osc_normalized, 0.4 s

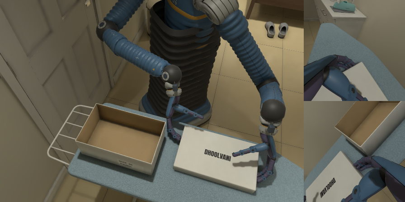R 360 603 953, -32 88 -36, 74 0 -67, 116, tips 15 -27 139, 23 111 142, 7 109 142, -11 111 137. L 253 848 946, 82 6 -57, 39 -78 49, 116, tips 15 27 139, 23 -111 142, 7 -111 142, -10 -112 138. Camera 751 1012 1870, -27 -53 -80, -89 46 0

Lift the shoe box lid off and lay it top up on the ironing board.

[0.046, -0.064, 0.047, 0.000, 0.000, 0.000, -1.00, 0.000, 0.000, 0.000, 0.000, 0.000, 0.000, -0.003, 0.021, 0.004, 0.000, 0.000, 0.000, -0.090, 0.073, 0.047, 0.000, 0.000, 0.000, -1.00, 0.000, 0.000, 0.000, 0.000, 0.000, 0.000, 0.000, 0.000, 0.000, -0.001, -0.008, -0.008]
